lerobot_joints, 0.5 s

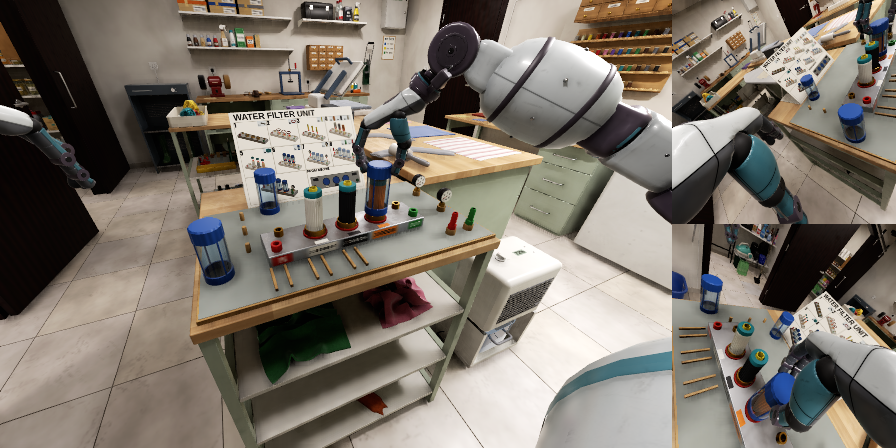R joints 6 89 54 109 98 -77 -2, 621 -529 188, -1 -2 -100, 93 36 -1, 51, tips 22 22 153, 34 94 154, 9 94 154. L joints 114 28 -43 95 75 -94 7, 797 49 226, 0 -1 -100, -65 76 -1, 119, tips 21 14 152, 30 -130 154, 6 -130 154. Torso joints 278. Camera 246 -59 390, 64 -56 -52, -66 -75 0
{"right_j1.pos": 6.3, "right_j2.pos": 89.4, "right_j3.pos": 54.0, "right_j4.pos": 108.7, "right_j5.pos": 97.7, "right_j6.pos": -76.6, "right_j7.pos": -1.5, "right_grip.pos": 43, "right_thumb_x.pos": 21.7, "right_thumb_y.pos": 22.5, "right_thumb_z.pos": 153.1, "right_index_x.pos": 34.0, "right_index_y.pos": 94.0, "right_index_z.pos": 154.3, "right_middle_x.pos": 9.0, "right_middle_y.pos": 94.3, "right_middle_z.pos": 154.4, "left_j1.pos": 114.2, "left_j2.pos": 28.5, "left_j3.pos": -43.1, "left_j4.pos": 94.5, "left_j5.pos": 75.0, "left_j6.pos": -93.9, "left_j7.pos": 6.7, "left_grip.pos": 100, "left_thumb_x.pos": 21.4, "left_thumb_y.pos": 13.5, "left_thumb_z.pos": 151.9, "left_index_x.pos": 29.9, "left_index_y.pos": -129.6, "left_index_z.pos": 153.6, "left_middle_x.pos": 5.8, "left_middle_y.pos": -130.1, "left_middle_z.pos": 154.5, "t1.pos": 278.1}

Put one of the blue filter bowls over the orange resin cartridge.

{"right_j1.pos": 6.6, "right_j2.pos": 88.4, "right_j3.pos": 53.6, "right_j4.pos": 112.7, "right_j5.pos": 88.5, "right_j6.pos": -77.6, "right_j7.pos": 13.9, "right_grip.pos": 31, "right_thumb_x.pos": 24.6, "right_thumb_y.pos": 49.5, "right_thumb_z.pos": 147.1, "right_index_x.pos": 32.7, "right_index_y.pos": 80.5, "right_index_z.pos": 151.7, "right_middle_x.pos": 8.0, "right_middle_y.pos": 80.7, "right_middle_z.pos": 150.5, "left_j1.pos": 114.2, "left_j2.pos": 28.4, "left_j3.pos": -43.2, "left_j4.pos": 94.4, "left_j5.pos": 75.0, "left_j6.pos": -93.9, "left_j7.pos": 6.6, "left_grip.pos": 100, "left_thumb_x.pos": 21.4, "left_thumb_y.pos": 13.5, "left_thumb_z.pos": 151.9, "left_index_x.pos": 29.9, "left_index_y.pos": -129.6, "left_index_z.pos": 153.6, "left_middle_x.pos": 5.8, "left_middle_y.pos": -130.1, "left_middle_z.pos": 154.5, "t1.pos": 278.1}
